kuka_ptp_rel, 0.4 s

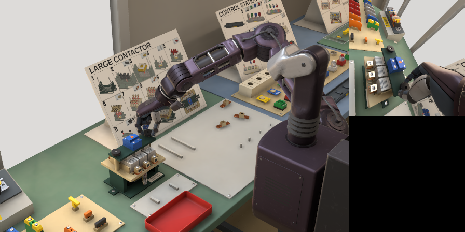R joints 120 28 -121 101 90 -39 39, 536 -10 134, 0 -1 -100, 80 60 0, 9, tips 15 25 104, 13 56 105, 5 36 56, -8 33 51, -17 33 46. Torso joints 605. Base. Camera -394 896 979, 58 -63 -52, -74 -67 -1

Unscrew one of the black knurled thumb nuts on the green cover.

PTP_REL {A1 -14.93, A2 0.88, A3 18.49, A4 -17.33, A5 27.76, A6 -16.90, A7 -65.00}
GRIP(0.0)
SET_middle({middle_x 0.0, middle_y 1.0, middle_z -1.5})
SET_ring({ring_x 0.0, ring_y -0.2, ring_z -2.7})
SET_little({little_x -0.5, little_y 1.0, little_z -1.7})
SET_torso({t1 1.6})
